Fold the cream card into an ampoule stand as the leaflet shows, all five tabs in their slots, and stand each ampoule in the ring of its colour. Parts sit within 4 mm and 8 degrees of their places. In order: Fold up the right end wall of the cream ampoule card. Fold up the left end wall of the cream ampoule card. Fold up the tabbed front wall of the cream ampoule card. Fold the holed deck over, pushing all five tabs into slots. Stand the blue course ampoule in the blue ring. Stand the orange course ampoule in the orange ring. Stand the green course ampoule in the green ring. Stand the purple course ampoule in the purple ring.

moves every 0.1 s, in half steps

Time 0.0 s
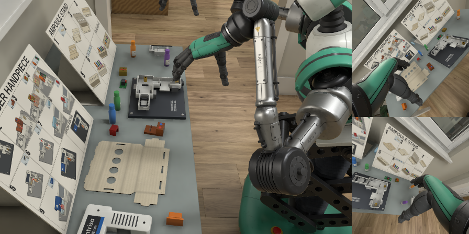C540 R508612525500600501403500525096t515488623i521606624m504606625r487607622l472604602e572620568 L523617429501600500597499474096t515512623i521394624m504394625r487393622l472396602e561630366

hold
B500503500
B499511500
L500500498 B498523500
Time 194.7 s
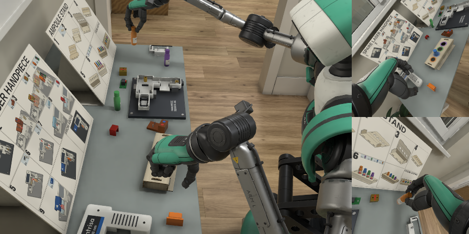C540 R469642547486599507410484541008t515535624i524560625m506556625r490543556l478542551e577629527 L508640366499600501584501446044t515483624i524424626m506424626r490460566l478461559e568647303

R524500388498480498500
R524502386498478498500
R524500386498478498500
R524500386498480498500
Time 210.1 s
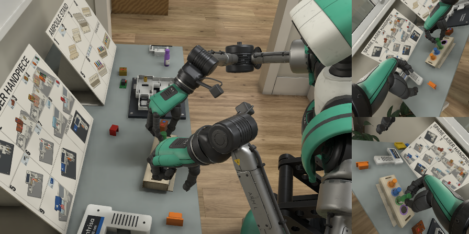C540 R501657420497600496412496453009t515533624i525558626m506555625r490543555l478542551e561643502 L508640365500600500584500446044t515483624i524424626m506424626r490460566l478461559e569647303

hold
R500500500
hold
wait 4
R502508500
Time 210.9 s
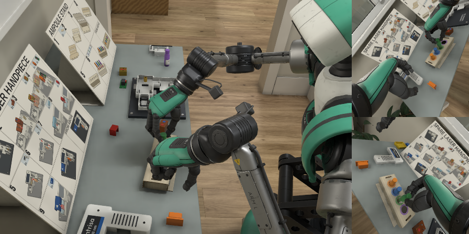C540 R501658420497600496412496453009t515533624i525558626m506555625r490543555l478542551e561643502 L508640365500600500584500446044t515483624i524424626m506424626r490460566l478461559e569647303

R502520500e504504506
R502528500
R500528500t502509498i497492497
R500524500
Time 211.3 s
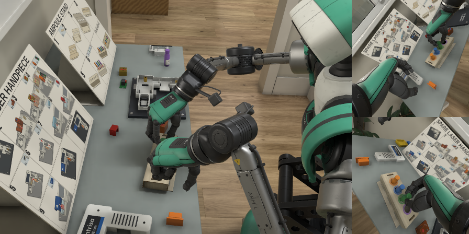C540 R501663420497600496412496453009t515533624i524558626m506555625r490543555l478542551e563645503 L508640365500600500584500446044t515483624i524424626m506424626r490460566l478461559e569647303

R500516500t502507499i498494498m500499500
R500510500t501503499i500498499
Rt500500499i501500500m500501500
Rt500499500i501501500m500502500
Rt500498500i500502500m500503500
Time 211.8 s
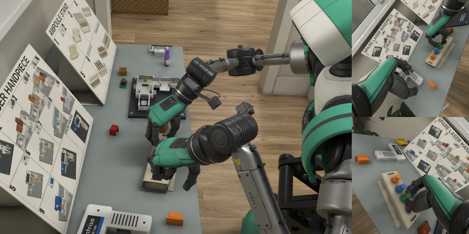C540 R501665420497600496412496453012t515531624i525559626m506556625r490543555l478542551e563646503 L508640365500600500584500446044t515483624i524424626m506424626r490460566l478461559e569647303

Rt500498500i500503500m500503500
Rt500495500i500507500m500508500r500499501l500499501
Rt500493500i500509500m500511500r500499502
Rt500495500m500510500r500498506l500499504
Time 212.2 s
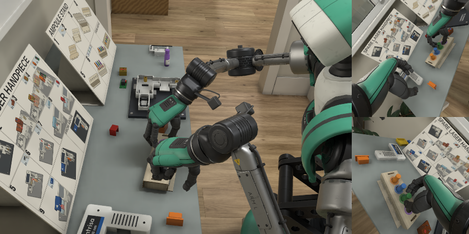C540 R501665420497600496412496453024t515526624i524566626m506564625r490542556l478541551e563646503 L508640365500600500584500446044t515483624i524424626m506424626r490460566l478461559e568647303

Rt500498500r500499504l501499504
Ri499501500r500498507l501499506
Rr500499505
Rr500499504l500499504
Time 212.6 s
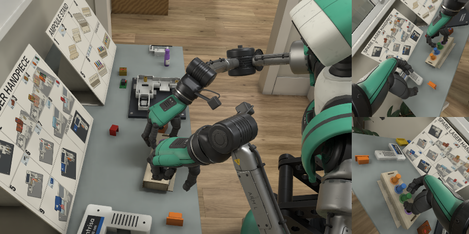C540 R501665420497600496412496453031t515524624i524569626m506569625r490540564l479539557e563646503 L508640365500600500584500446044t515483624i524424626m506424626r490460566l478461559e568647303

Rr500500502l500500502
hold
hold
R502494500t500498500i500502499m500502500
R502468500
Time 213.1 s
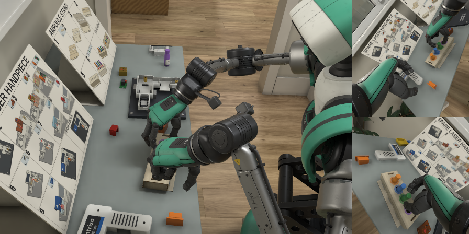C540 R501664420497600496412496453032t515523624i523570625m506570625r490540566l478539559e563646503 L508640365500600500584500446044t515483624i524424626m506424626r490460566l478461559e568647303

R500440506t500497500i500503500m500503500
R500430530500504500500
R500442560500510500500
R498464590500514498500
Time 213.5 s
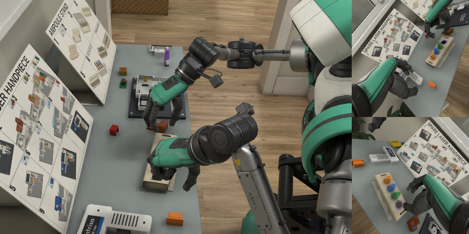C540 R501652428497600496410495457037t515521624i523573625m506573625r490540566l478539559e563641506 L508640365500600500584500446044t515483624i524424626m506424626r490460566l478461559e569647303

R500486606500516498500e539492563
R500498614502516498500
R500498614502518498500
R500498614502518498500
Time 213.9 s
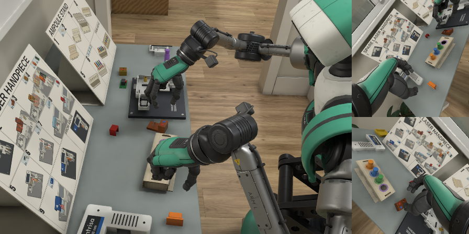C540 R501651451498600497405497469037t515521624i523573625m506573625r490540566l478539559e572640519 L508640365500600500584500446044t515483624i524424626m506424626r490460566l478461559e568647303

R500498614500518500500t500499500
R500498616500516500500
R500498616502516498500
R500498614502518498500e553484542
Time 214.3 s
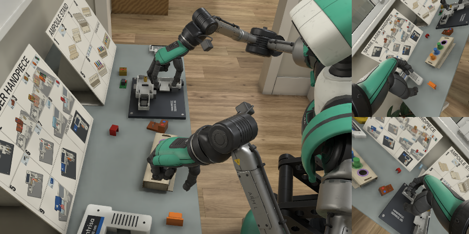C540 R501651472498600498402497478038t515520624i523573625m506573625r490540566l478539559e583640529 L508640365500600500584500446044t515483624i524424626m506424626r490460566l478461559e568647303

R500500614502518498500i500501500m500501500e553482538
R500498614502518498500
R500498614502516498500
R500498614500516500500
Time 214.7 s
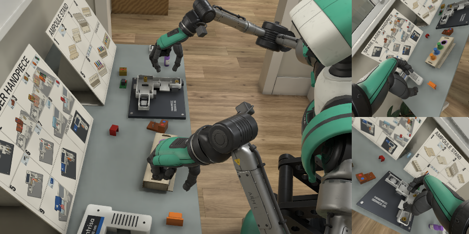C540 R501650499499600499400499492039t515520624i523574625m506574625r490540566l478539559e594637536 L508640365500600500584500446044t515483624i524424626m506424626r490460566l478461559e568647303

R500500616502518500500
R500498614502518498500
R500496614502518498500
R502498614502518500500
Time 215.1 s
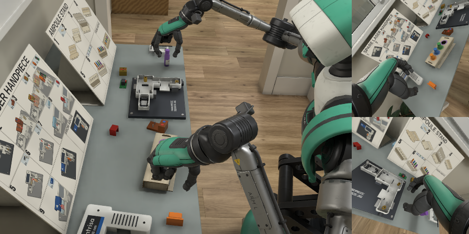C540 R501650522500600499400500505039t515520624i523574625m506574625r490540566l478539559e601635539 L508640365500600500584500446044t515483624i524424626m506424626r490460566l478461559e568647303

R502500614502518500500t500499500e523484510
R500500614502516500500
R500500612502516500500
R501512602502516500500
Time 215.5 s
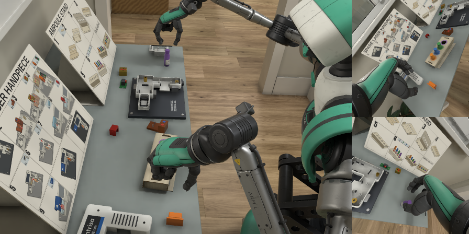C540 R501650546500600499401500516039t515520624i523574625m506574625r490540566l478539559e604632541 L508640365500600500584500446044t515483624i524424626m506424626r490460566l478461559e568647303

R500526586502514500500
R502536552
R501538518500504500500
R500524502
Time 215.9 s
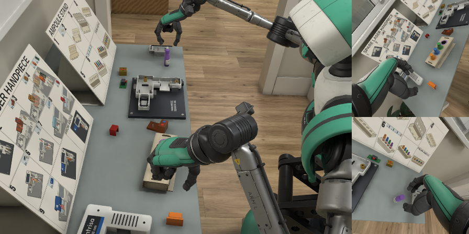C540 R501658555500600499402500522039t515520624i523574625m506574625r490540566l478539559e605633541 L508640365500600500584500446044t515483624i524424626m506424626r490460566l478461559e568647303

hold
hold
hold
R502500498
hold
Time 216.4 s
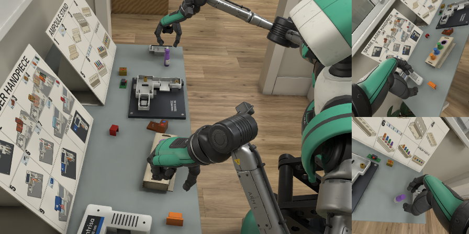C540 R501658555500600500402500522039t515520624i523574625m506574625r490540566l478539559e605634541 L508640365500600500584500446044t515483624i524424626m506424626r490460566l478461559e568647303

hold
hold
R498512494t500501500i500499500
R497524488t501506499i500497499m500498499r500500499l501500499
R497532488t500502500i500498500m500498500r500500501l501500500
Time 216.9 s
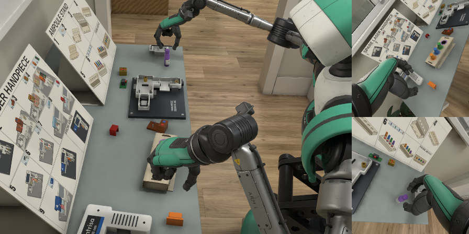C540 R500661553500600500402500522035t515523624i523572625m506573625r490540566l479539559e605634541 L508640365500600500584500446044t515483624i524424626m506424626r490460566l478461559e568647303

R500528496t500504500i500495500m500493500r500500501
R500520500t500503501r500500501
R500512500i500495500
R500504500t500504500i500495500m500496500
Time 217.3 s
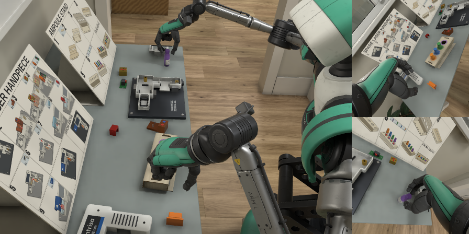C540 R500665553500600499402500522026t515526625i523567625m506566625r490540566l479539559e606636541 L508640365500600500584500446044t515483624i524424626m506424626r490460566l478461559e568647303

Rt500501499i500499500m501500500
Rt500506498i500498499m500498499r500500498l500500499
Rt500502500i500498500m500499500r500500499l500499500
Rt500502501i500496501m500496501l500500501
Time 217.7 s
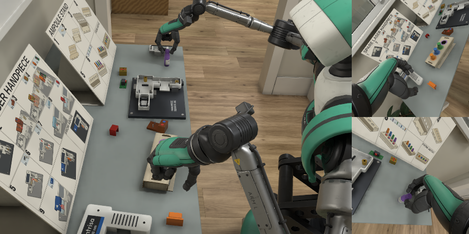C540 R500665553500600500402500522020t515530624i524564625m506564625r490540565l479539559e606636541 L508640365500600500584500446044t515483624i524424626m506424626r490460566l478461559e568647303

R500500500t500501501i500497501m500497501r500500501l500500501
Rt500504500i500495500m500496500
Rt500505500i500493500m500495500
Rm500495500
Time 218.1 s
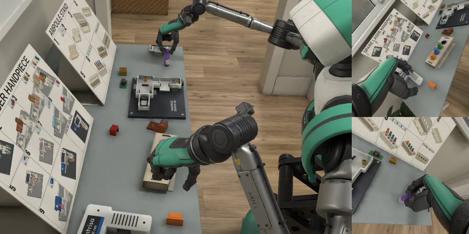C540 R500665553500600500402500522014t515532624i524560626m506560625r490540566l479539560e606636541 L508640365500600500584500446044t515483624i524424626m506424626r490460566l478461559e568647303

Rt500499500i500499499m500495500
Rm500495500
Rt500507498i499494498m500499499
Rt501514496i499492498m500498498r500500497l500500498
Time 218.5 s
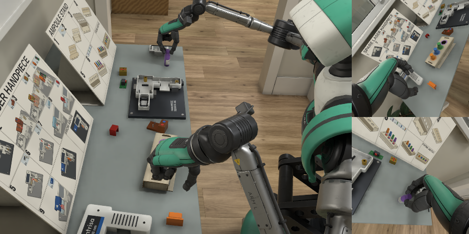C540 R500665553500600500402500522011t515531625i524558626m506556626r490540566l479539560e606636541 L508640365500600500584500446044t515483624i524424626m506424626r490460566l478461559e568647303

Rt501515496i499491498m500498498l501500497
Rt501513497m500496498r500500497
R502484500r500500497l501501497
R500458500t502511497r500500497
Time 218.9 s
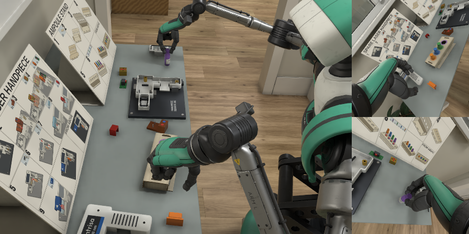C540 R500663553500600499402500522010t514533625i525557626m507557625r490540562l479540556e606636541 L508640365500600500584500446044t515483624i524424626m506424626r490460566l478461559e568647303

R500426496r500500497l500500498
R499404490500498500500r500500497l500500498e478470500
R500404466500494500500
R501428432500488500500r500501497l500501498
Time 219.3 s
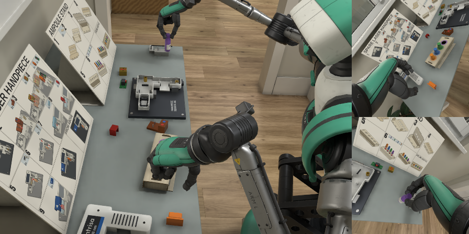C540 R500646548500600500402500519010t515533625i525557626m507557625r490540559l479540554e602631541 L508640365499600500584500446044t515483624i524424626m506424626r490460566l478461559e569647303

R501462402500484498500t502512496i497491497l500501498
R500482390500482500500t503514496i497490497m499495498
R502494384500480500500t503515495m499494497r499501499l500501498
R504500383500480500500t503516495i498489496
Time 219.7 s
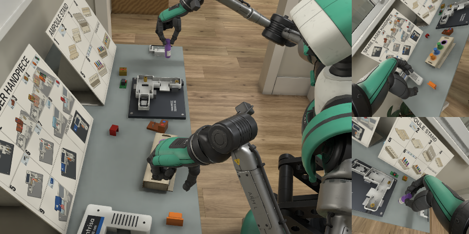C540 R501642526500600500400500506009t515533624i524557626m506556625r490541557l478541551e600631540 L508640365500600500584500446044t515483624i524424626m506424626r490460566l478461559e569647303

R504498383498482498500r500501499e477506492
R502498384498482498500m500495498r500502499e471504488
R500498384498480500500i497489496e465506484
R502500384500480500500
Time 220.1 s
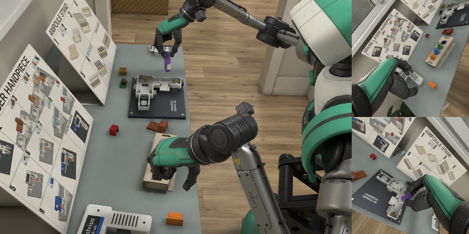C540 R501642502500600500400500493009t515533624i525557626m506556625r490543556l478542551e594633537 L508640365500600500584500446044t515483624i524424626m506424626r490460566l478461559e569647303

R504500383500480500500
R502498384498482500500
R502498384498482500500
R502498384500480500500
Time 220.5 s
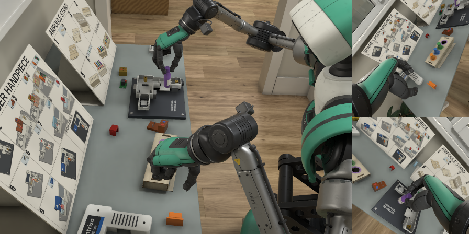C540 R501643481500600500402500481009t515533624i524557626m506556625r490543556l478542551e584635531 L508640365500600500584500446044t515483624i524424626m506424626r490460566l478461559e568647303

R502498384500480500500
R502498384498482500500e447498456
R504500383498482500500
R504498385500480500500
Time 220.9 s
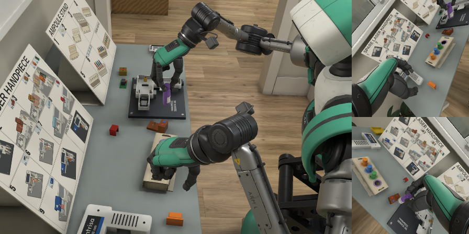C540 R502643454500600500406500466009t515533624i524557626m506556625r490543556l478542551e573635522 L508640365500600500584500446044t515483624i524424626m506424626r490460566l478461559e569647303

R502500384500480500500
R502498384498482500500t503515495i497488495m500496498
R503512400498484500500
R503534426500488502500
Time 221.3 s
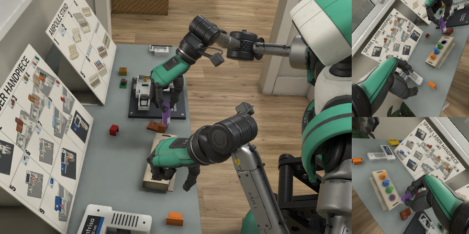C540 R502644432501600500411501455009t515533624i524557626m506556625r490543556l478542551e562635509 L508640365500600500584500446044t515483624i524424626m506424626r490460566l478461559e569647303

R503550458500492502500
R501548482
R500534496
hold
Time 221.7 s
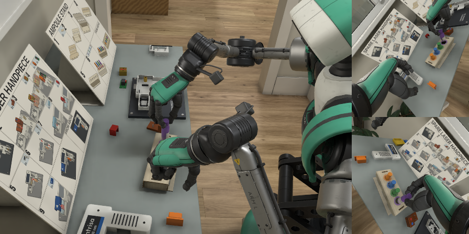C540 R502653428500600500412500453009t515533624i524557626m506556625r490543556l478542551e562639506 L508640365500600500584500446044t515483624i524424626m506424626r490460566l478461559e569647303

R502504502
hold
hold
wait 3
R500502500494500500500
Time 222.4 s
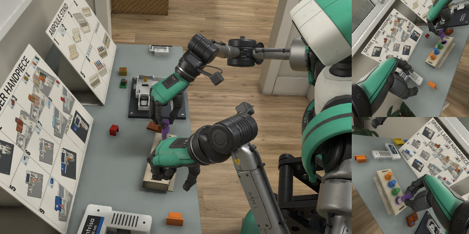C540 R502653428500600500412500453009t515533624i524557626m506556625r490543556l478542551e563640507 L508640365500600500584500446044t515483624i524424626m506424626r490460566l478461559e569647303

R498506502488500501500e511508515
R500510504t503515496i497487495m500497499
R500510502
R500510500
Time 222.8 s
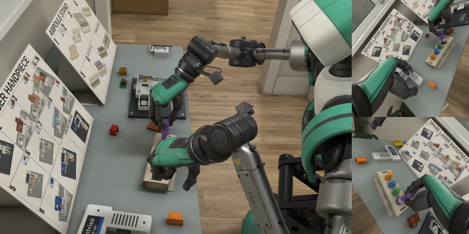C540 R502655429500600495412497453009t515533625i525557626m507556625r490543556l478542551e565641509 L508640365500600500584500446044t515483624i524424626m506424626r490460566l478461559e568647303

R500510500
R502510500
R502510500
hold
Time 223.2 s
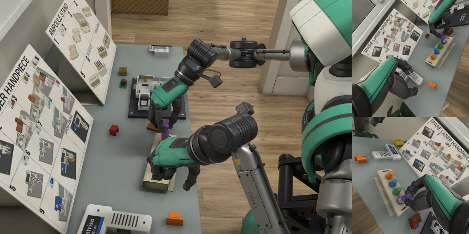C540 R502657428500600495412497453009t515533625i525557626m507556625r490543556l478542551e565642509 L508640365500600500584500446044t515483624i524424626m506424626r490460566l478461559e568647303

R500502500
hold
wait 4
R500508500
R500518500
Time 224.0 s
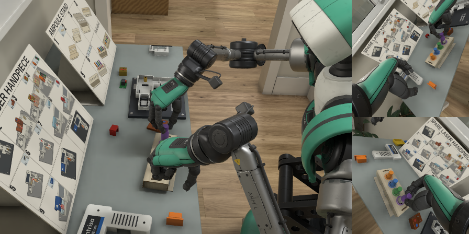C540 R502658428500600495412497453009t515533625i525557626m507556625r490543556l478542551e565643509 L508640365500600500584500446044t515483624i524424626m506424626r490460566l478461559e568647303

R500528500
R502530500
R502524500
R502516500t502511497i497490497m500498500
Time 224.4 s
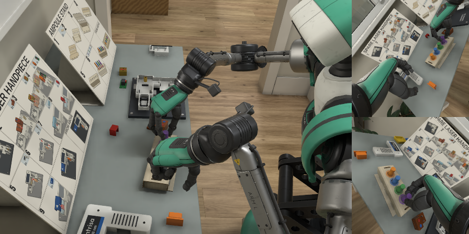C540 R502663428500600495412497453009t515533625i525557626m507556625r490543556l478542551e567646510 L508640365500600500584500446044t515483624i524424626m506424626r490460566l478461559e568647303

R500508500t501504499i499497499m500499500
Rt500499500i500501500m500501500
Rt500499500
Rt500498500i500501500m500502500
Rt500498500i500502500m500503500
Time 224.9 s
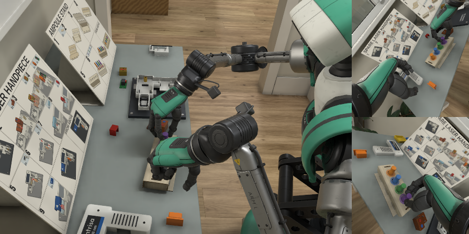C540 R502665428500600495412497453013t515531625i525559626m507557625r490543556l478542551e567646510 L508640365500600500584500446044t515483624i524424626m506424626r490460566l478461559e568647303

Rt500495500i500507500m500508500r500499501l500499501
Rt500492500i499512499m500511500r500499502
Rt500495500i499509499r500498506l500499504
Rr500499504
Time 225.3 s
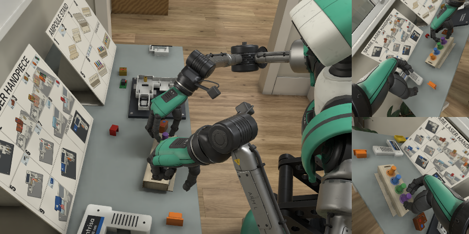C540 R502665428500600495412497453030t515524625i524569626m507568625r490542558l478540552e567646510 L508640365500600500584500446044t515483624i524424626m506424626r490460566l478461559e568647303

Rr500499507l501499506
Ri500499500
Ri500499500r500499504l500500503
Rl500500502
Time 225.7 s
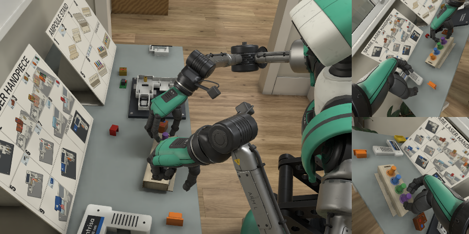C540 R502665428500600495412497453031t515524625i524569625m507569626r490540566l478540558e567646510 L508640365500600500584500446044t515483624i524424626m506424626r490460566l478461559e568647303

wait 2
R500496500t500499500i500502500m500502500
R500472500
R502444504
R509426515500502500500t500498500i500502500m500502500
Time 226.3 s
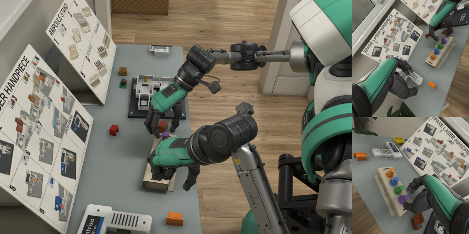C540 R502659429500600495412497453033t515523625i524571625m507571626r490540566l478539559e566644509 L508640365500600500584500446044t515483624i524424626m506424626r490460566l478461559e568647303

R518426533502506500500
R530440558502510500500t500497500i500503500m500503500
R542456575504512498500t500498500i500501500m500501500
R546466585504512498500t500497500i500503500m500502500e542482559
